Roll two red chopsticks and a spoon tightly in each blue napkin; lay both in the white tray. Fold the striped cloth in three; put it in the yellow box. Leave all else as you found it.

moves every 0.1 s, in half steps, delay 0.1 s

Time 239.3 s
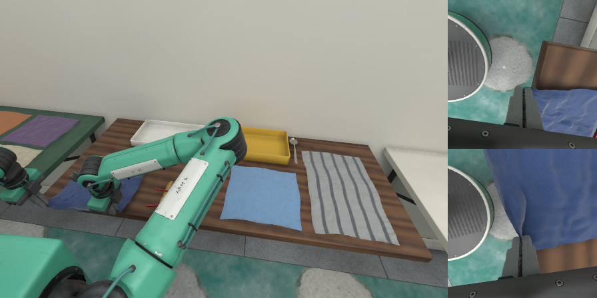C538 R414666374493599515512486598002e506583365 L353666379510599512513487598002e258598352

R506464528497500500500 L507462530497500500500
R507464533 L507462535497500500500
R506466537497500500500 L507462541497500500500
R506468542497500500500 L507466547496500501500e521480518
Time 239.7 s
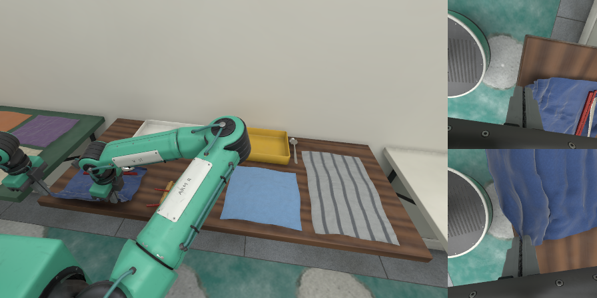C538 R415658381493599513513488598002e509581363 L354658386510599510513488599002e260595354

R508470548496502501500 L508470551496500501500
R510472552496502501500e501500499 L510470558496500501500
R510474558493500501500e494502503 L510472564493500501500
R510476564492500500500e492508508 L511476568493500501500
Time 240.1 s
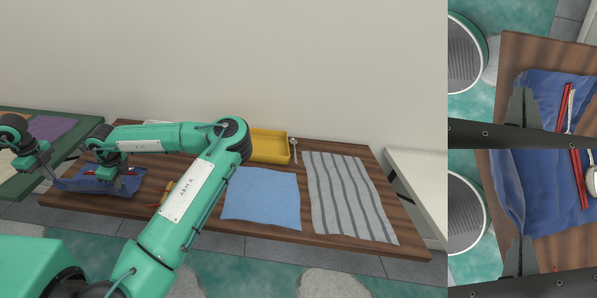C538 R416652391492599510513491599002e509581362 L355651398510599507513492599002e265591358

R510480566493500501500e487512513 L511480571493500501500
R510486566493500501500e486514514 L511486574493500501500
R510494566493500501500e479518518 L511492574493500501500
R510502566493500501500e476522521 L511502571493500501500
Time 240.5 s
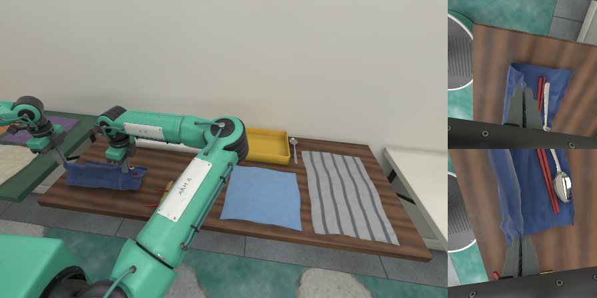C538 R419647406491600503513498599002e507582365 L357647414509600500513499599002e273590366

R510508566493500501500e472524523 L511508571493500501500
R508514565493500501500 L511514571493500501500
R510518566494500500500 L511520571493500501500
R508522562494500500500 L511522568494500500500
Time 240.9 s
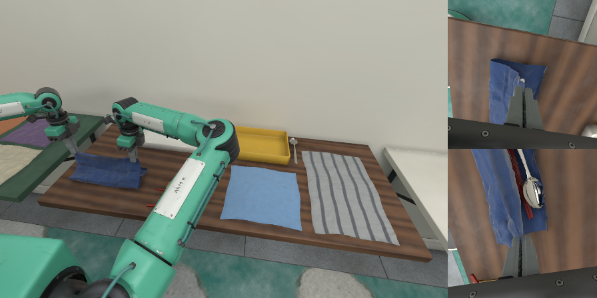C538 R421649422490599496513505599002e501587369 L360649430508599493513506599002e284591374

R508522559493500501500 L510524564494500500500
R510522555493500501500 L508522559496500501500
R508524551496500501500 L510524555496500501500e562518531
R507524547497500500500 L508526551496500501500e562520528
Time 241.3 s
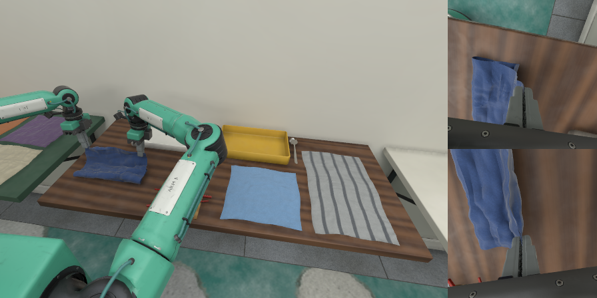C538 R422655436490599490513511599002e493594374 L362654445508599488513511599002e296596381

R506526542497500500500 L507526547496500501500e562526526
R504526538496500501500 L506528542496500501500e562528523
R504526535496500501500 L507526538
R504524530497500500500 L506524531499500501500
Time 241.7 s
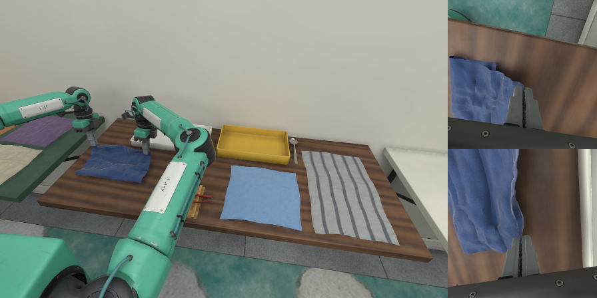C538 R424661446489598487513515598002e485600378 L363661456507598483513516598002e309600387

R503520523499500499500 L504520524497500500500
R503510511 L501510513
R501502501500500500500 L500502503
hold
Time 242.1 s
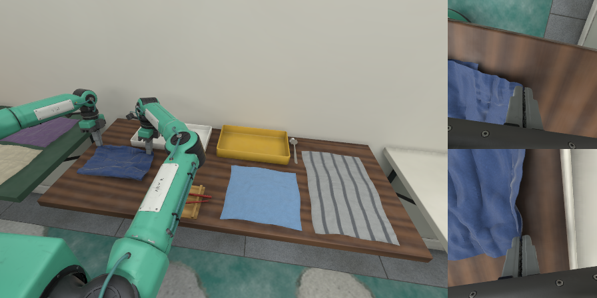C538 R424666452489598485513517598002e479604380 L364666462507598481513518598002e317605389

hold
hold
hold
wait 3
R497500506 L499500504501500501500
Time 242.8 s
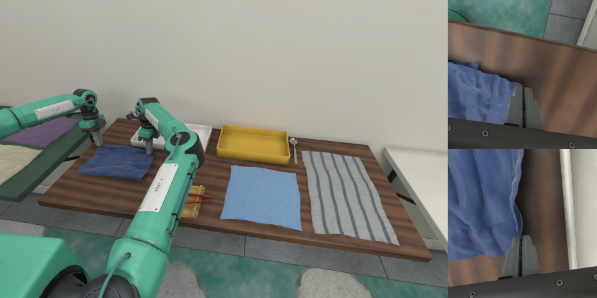C538 R424666452489598485513517598002e479604380 L364666462507598482513517598002e317605389

R494502514503500500500 L494502514503500500500
R493508518507500499500 L493508518506500500500
R494512517507500499500 L494512517508500500500
R496512513507500499500 L496514513507500499500
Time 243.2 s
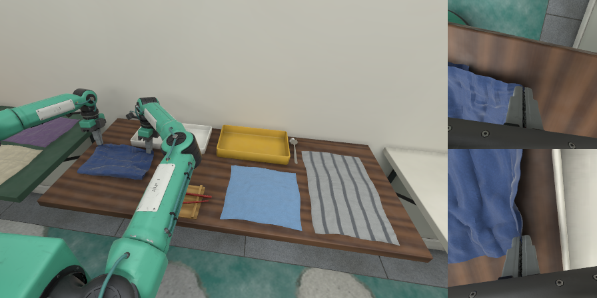C538 R423667455489599487513514598002e475605380 L363667466507598484513515598002e319605390

R499512510507500499520 L497514508507500499520
R499508504 L500508503
L500500500
hold
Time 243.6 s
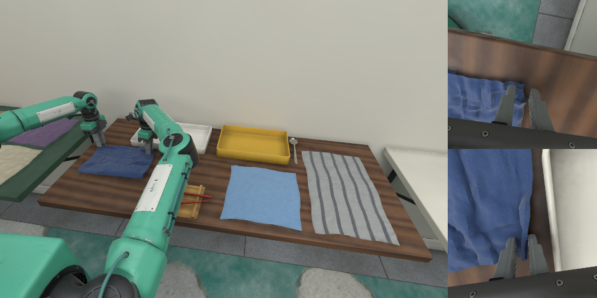C538 R422669457490599491513510599022e473606381 L362670468507599489513510599022e319607390

hold
hold
hold
hold
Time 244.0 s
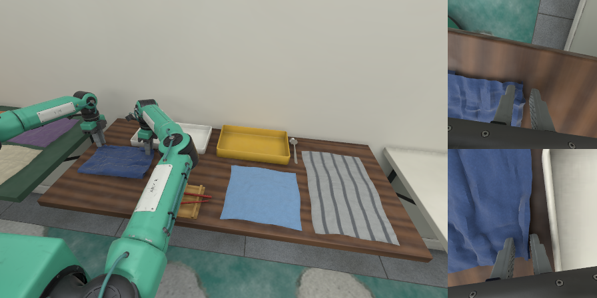C538 R422669457490599491513510599022e473606381 L362670468507599489513510599022e319607390

R503498497
hold
R501498496
hold
hold
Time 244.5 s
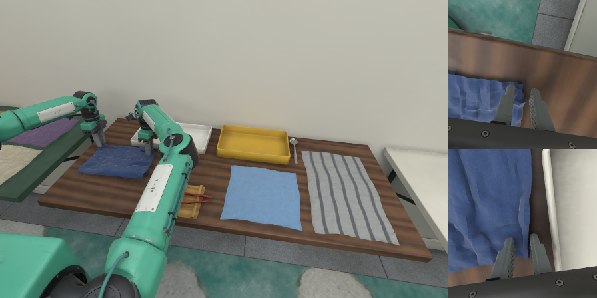C538 R422670457490599491513510599022e474606381 L362670468507599489513510599022e319607390

R501478496 L500478497
R501460496501498501508 L500460494500502500508
R503460492503484500500 L500460489501514499500
R501470487503470500500 L500470483503530500500
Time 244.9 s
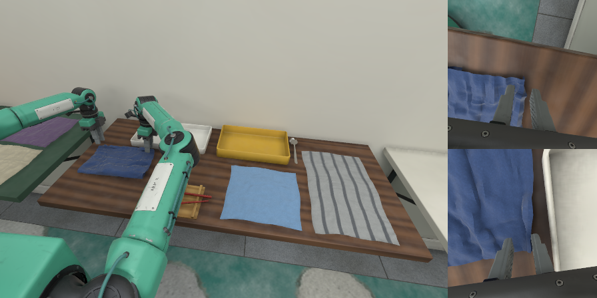C538 R423664457490599492510509599030e474604380 L362665468507599489515510598030e318605389

R500476483503464500500 L499476479503536500500
R503480477503462500500 L499480476504536499500
R504484473503462500500 L499484473504536499500
R504486473503464500500 L499486470503538500500
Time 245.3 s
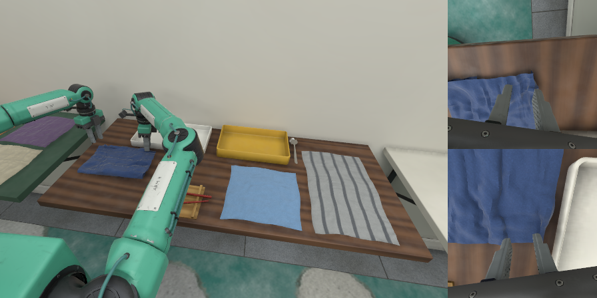C538 R423660453493599492483507598030e477601380 L362660464505599490541507591030e314601388

R503490472503464500500 L499490467503538500500
R504492473503464500500e518492493 L499492467503536500500
R503492472504462501500e516488496 L499492467503536500500
R503494472503462500500e518496493 L500494469504536499500
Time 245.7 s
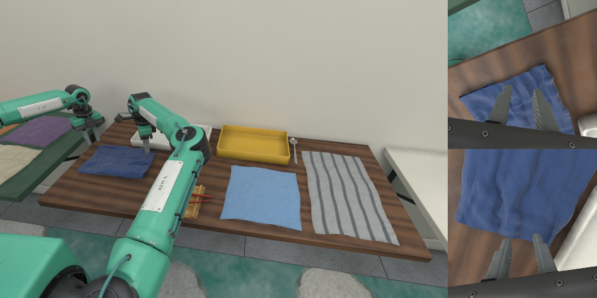C538 R423658448495600493456504590030e483598378 L361658457502600491565505576030e307599386

R504496470504464499500e518502496 L500496469504536499500
R503498472503464500500e517498494 L500496469501536499500
R503498472503464500500e517500494 L499498467501536499500
R503500472503462500500e517502494 L499498467503536500500
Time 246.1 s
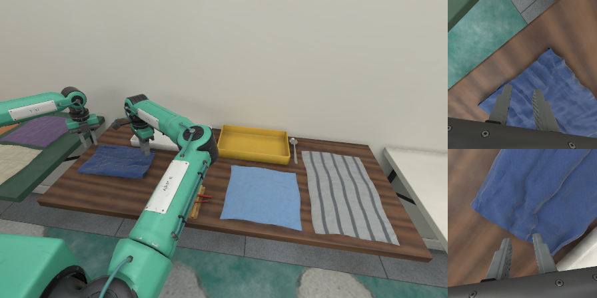C538 R424657442497600494432502573030e488596376 L361658451501600493584503555030e301598384

R503502472503462500500 L499500467503536500500e483496491
R503502472503464500500 L500502469504536499500e486494494
R503504472503464500500 L499504470504536499500e482502493
R503506472503464500500 L499506470503536500500
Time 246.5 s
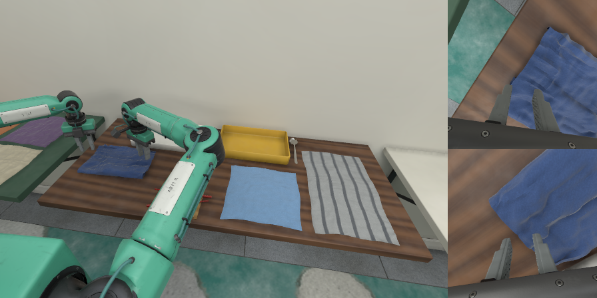C538 R425658436499600497414501551030e493596375 L361658444500600496596501529030e295597381

R501508473503464500500 L500508472503536500500
R501510476504464501500 L500510472504536499500
R500514477504464501500 L499514473503536497500
R500514480503466500500 L499514476501534499500
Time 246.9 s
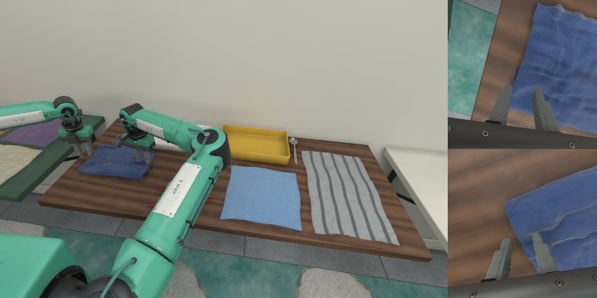C538 R425661431499600500403499525030e498597373 L361661438500600499600500501030e290598379

R501510487501478499500 L500510486501520501500
hold
L501498499500500500500
hold
hold
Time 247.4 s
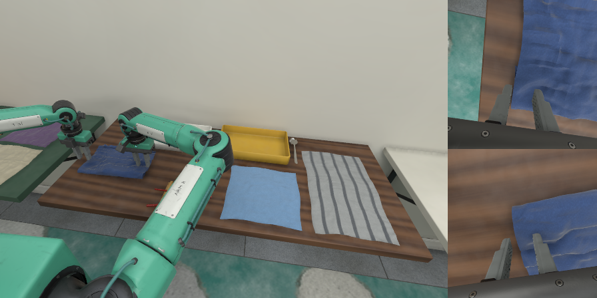C538 R425663429500600500401500512030e499598373 L361663436500600500599500488030e288600378

hold
hold
hold
L499498499
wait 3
R501516501501498504504 L499520496500498494500
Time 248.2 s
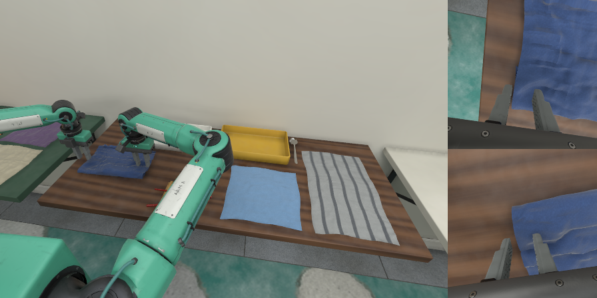C538 R425663429500600500401500512030e499598373 L360663436500600500599500489030e288600378

R503534503501496510500 L496540493499496490500
R503538500 L497540494
R501528499 L500528497
R501516499 L500516497
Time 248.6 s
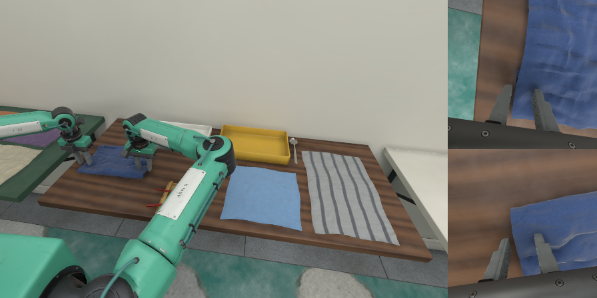C538 R425669429496600501401496510034e501602372 L360670436504600499599496490030e286604377

R500510497 L500508497
R500506497 L500504497
R501504499 L501504499
hold
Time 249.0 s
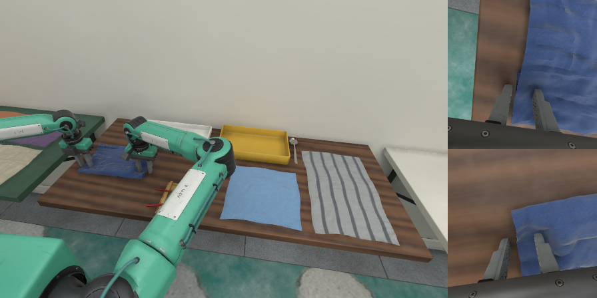C538 R425672429496600501401496510034e501604373 L360673435504600499599496490030e286605378

hold
hold
hold
hold
R500500497500500500495 L501502499
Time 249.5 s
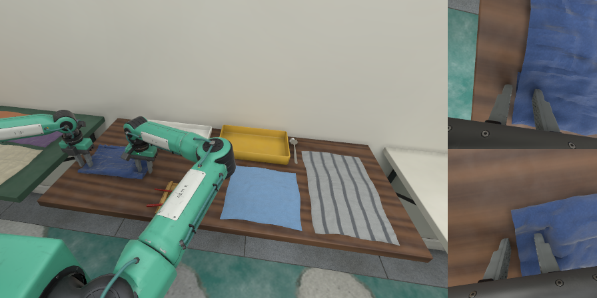C538 R425672429496600501401496510034e501604373 L360673435504600499599496490030e286605378

R499500499
R496500499500500500495 L501502499501500499495
R494500500 L503502497
R494500500500500500495 L506502497500500500495
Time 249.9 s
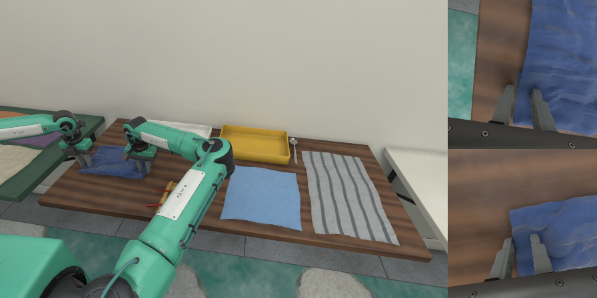C538 R424672429496600501401496510024e501604373 L360673435504600500599496491025e286605378

R496500499 L508502497
R496500499500500500495 L508502497499500499495
R493500499 L506502497
R493502499500500500496 L506502497500500500496
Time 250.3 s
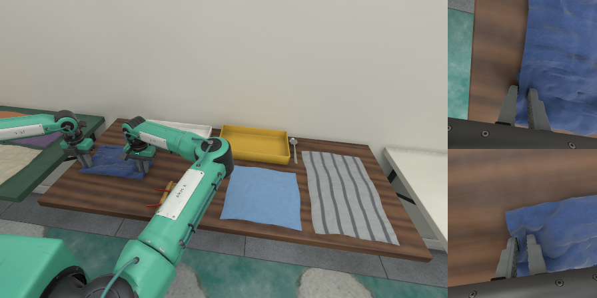C538 R423672429496600501401495510014e500604373 L361673435505600499599495491015e286606378

R494502500 L508502497
R496502499500500500495 L508502497500500500497
R496502499500500500495
R496502499 L506502497
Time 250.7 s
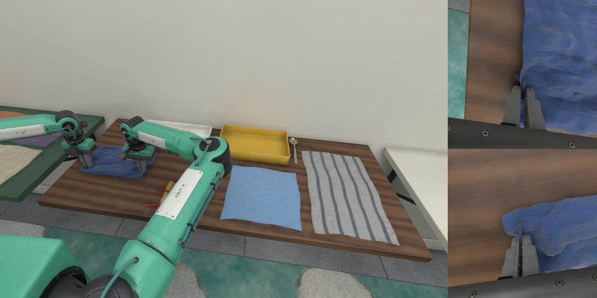C538 R422672429496600501401495510003e499604374 L362673435505600500599495491006e287606378

R496502499
hold
hold
hold
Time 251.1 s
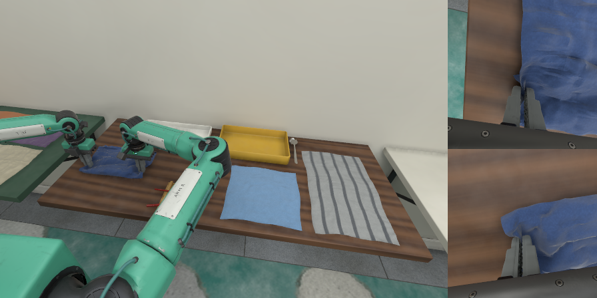C538 R421672430496600501401496510003e498604374 L363673435505600500599495491006e287606379

hold
L503502497
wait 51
R500496497507500501500 L501496496504500499500e497492497
R500488494513500501500 L501488493510502496500
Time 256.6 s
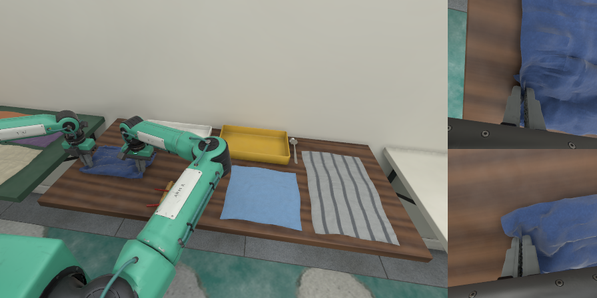C538 R421672430496600501401496510003e498604374 L363673435505600500599495491006e287606379

R503482492514498503500 L501480493514502494500
R500480492514498503500e518486490 L499478493514500494500
R501482493514500503500e514484492 L499480493514500494500
R500482494514500503500 L500482494514500494500
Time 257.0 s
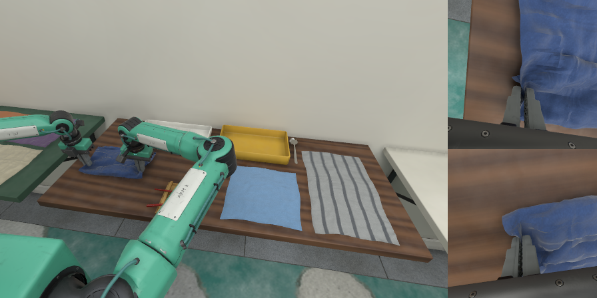C538 R421669428494599511401493509003e502602372 L363670434508599509599493489006e283603376

R501482493514500503500 L500482494511500494500
R503482494513500504500 L500482494511500494500
R501488496 L500488494
R500496497503500500500
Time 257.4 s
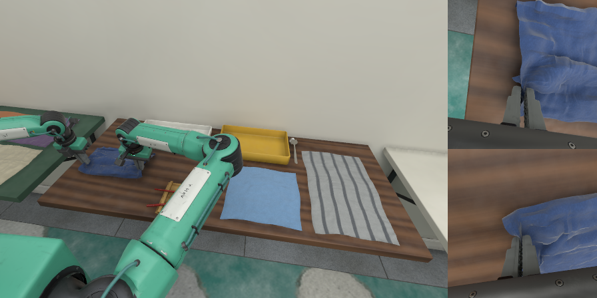C538 R422665428492597521401490508003e506599369 L362666433512597518599490488006e278602372

hold
hold
hold
R501492496506500500500 L500492497507500499500
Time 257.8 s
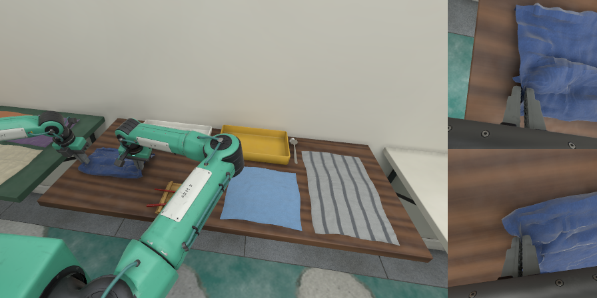C538 R421665428492597522401490508003e506598369 L362666433513597519599489488006e278602372

R501484493513498501500 L500486494514500497500
R500482492516498501500 L500482492514502497500
R500482492514500500500 L500482492514502497500
R501484493514500500500 L499484493516500496500
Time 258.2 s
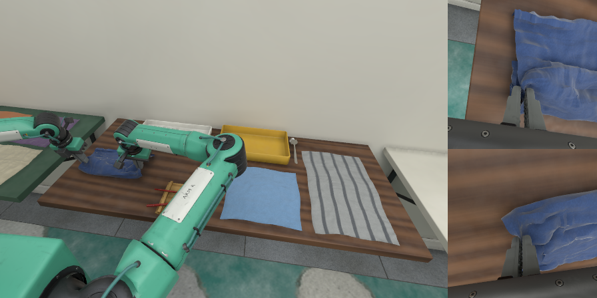C538 R421663427491595530401488506003e508597368 L362663432514595526598489487006e275602370

R501484493516500501500 L499484493516500496500
R501482493516500501500 L500482492514500497500
R500482492514498500500 L501482493513502496500
R500490494508498500500 L501490496
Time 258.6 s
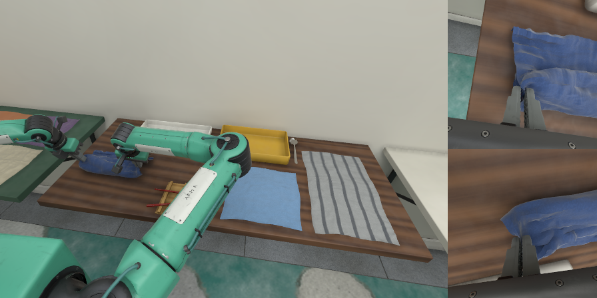C538 R421659425490591540401487505003e511595366 L362660431517591537598488485006e271601367

R500496497 L500496497503500500500
hold
hold
L500498497
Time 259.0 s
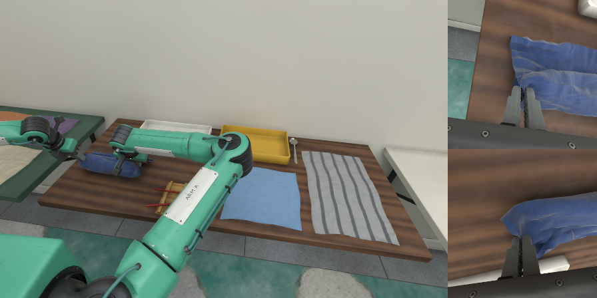C538 R421658425490589544401487504003e512594365 L362659431518590540598487484006e270601366

hold
hold
hold
hold
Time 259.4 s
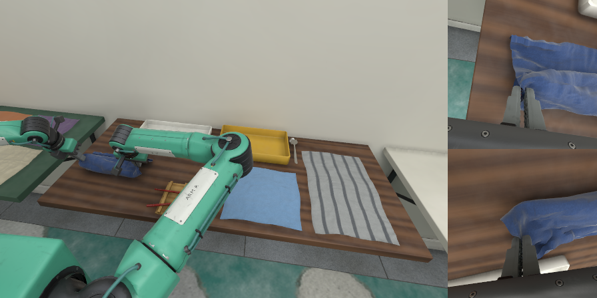C538 R421658425490589544401487504003e512594365 L362659431518590540598487484006e270601366

hold
hold
hold
R501490496506500500500 L500492494506500500500
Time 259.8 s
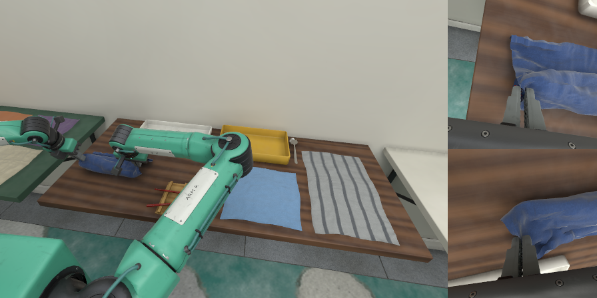C538 R421658425490589544401487504003e512594365 L362659431518590540598487484006e270601366

R500484492510500499500 L500486492508500500500
R500480489510500499500 L500482492510500499500
R500482489510500499500 L500482492510500499500
R501482490511500500500 L500482492511500500500
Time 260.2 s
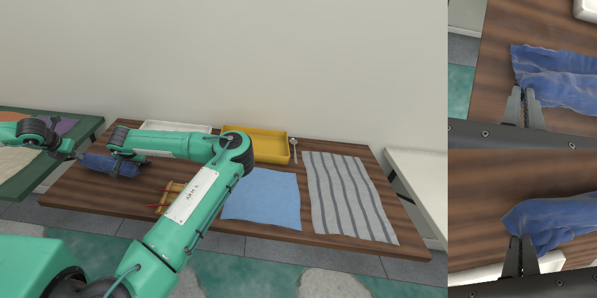C538 R421655423491587549401488503003e512593365 L362656430519587546598488484006e269601364

R501484490511500500500e503488494 L500484492510500499500
R501488493 L501490493507500499500
hold
hold
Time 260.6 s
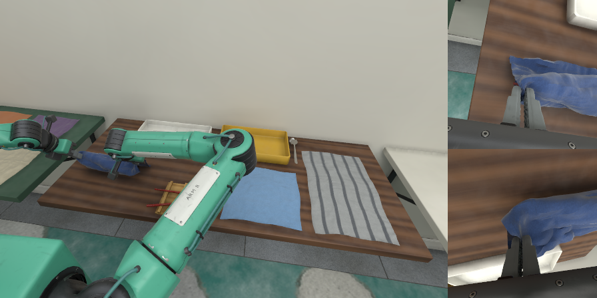C538 R421652422491583554401488502003e513590363 L362654428519584551598488483006e267601363

hold
hold
hold
hold
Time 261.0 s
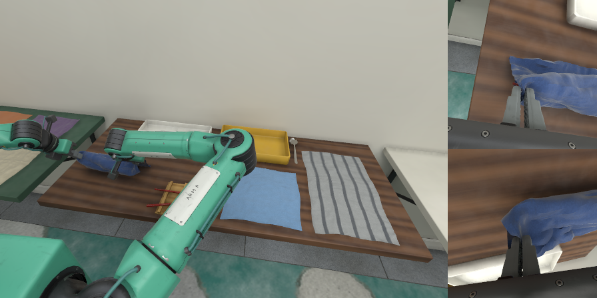C538 R421653422491584554401488502003e513590363 L362654428519584551598488483006e267601363

R501498499513500499500 L500498500511500500500
R501498499523500497500 L500498500523500497500
R500498497525500497500 L500498497527500496500
R500498497525500497500 L500498497525500497500e493510493
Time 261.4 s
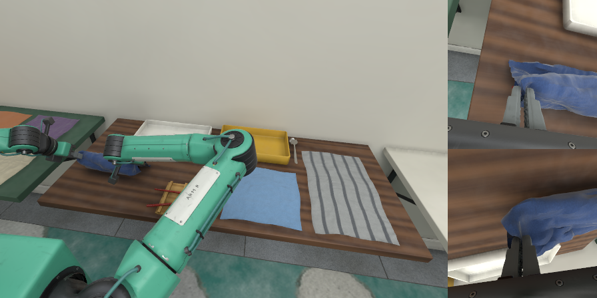C538 R421653422492577563401489501003e513591363 L362654429520577560598489482006e266602362

R500498497517500500500 L500498497516500499500
hold
hold
hold
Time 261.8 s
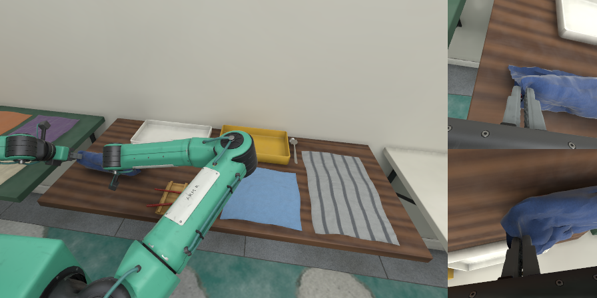C538 R421653422492571570401489500003e514592363 L362654428521571567598490480006e264604360

hold
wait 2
R501504501494500500500 L501504504492498503500
R501510504487502499500 L501510510483498503500
R501514507483502500500 L503514514477498506500
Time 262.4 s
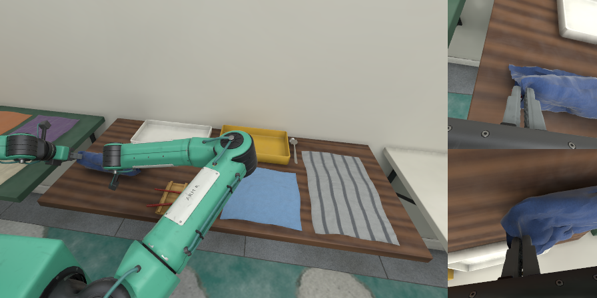C538 R421653422493572569401490500003e514592364 L362654429520573565598490481006e265603361

R500514508480502500500 L501516516475498506500
R500516508479502501500 L503516517472498506500
R500518508477502500500 L504516518472500506500
R501520510475500500500 L506518520470500507500
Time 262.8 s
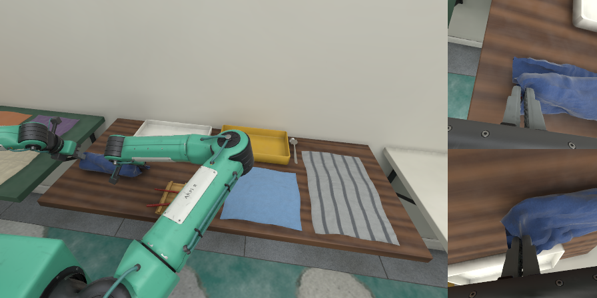C538 R421657424494582558401490503003e511592365 L362658433516585550598490485006e270601365

R501520510475500500500 L504520521470498507500
R501522510475502500500 L503520523472498506500
R500522508475502500500 L503520523472498506500
R499520507476500499500 L504520521473500507500
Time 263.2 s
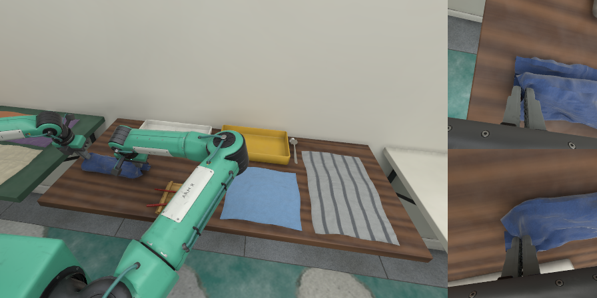C538 R421662427494591540401491506003e508595368 L363663438512595529599491488006e278601372

R501520507476500499500 L506520520476500507500
R503518506479502499500 L504520516479500507500
R501516504484502499500 L503518514480500506500e545506526
R500514503487500499500 L501514513484498504500
